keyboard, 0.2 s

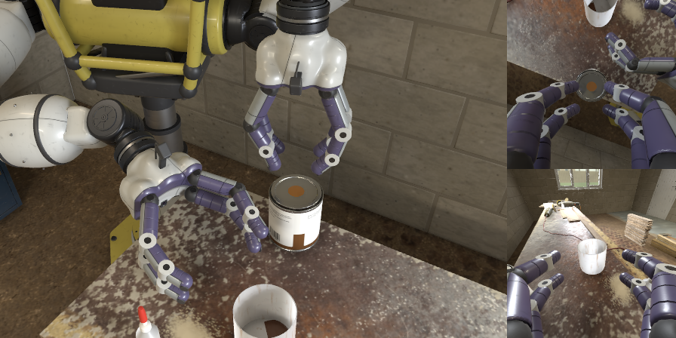R -66 664 553, 61 33 -72, -76 1 -65, 135, tips 30 -80 235, 29 80 235, -29 80 235, -29 -80 235. L 77 573 727, 1 99 -12, -99 3 17, 54, tips 29 40 235, 29 -40 235, -29 -40 235, -29 39 235. Camera 779, -1 64 77, 100 1 0

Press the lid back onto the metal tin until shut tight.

R> a1 L> a1 r12 w13 k7 l1
